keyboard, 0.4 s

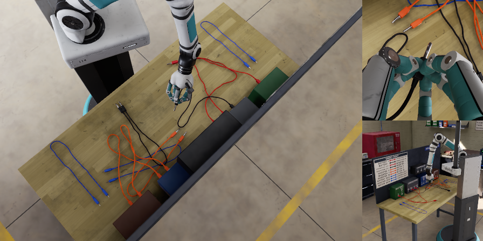R 28 1188 478, -18 81 -55, -79 21 57, 8, tips 0 -11 141, 6 -2 139, 6 8 141, -4 14 143, -12 -9 143. Base. Camera 1351, 4 95 31, 100 -4 0

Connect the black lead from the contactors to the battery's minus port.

> d73 f5 w45 k2 q13 j1 x8 index -1 0 -1 middle 0 0 -1 ring 1 0 -1 little 1 0 -1
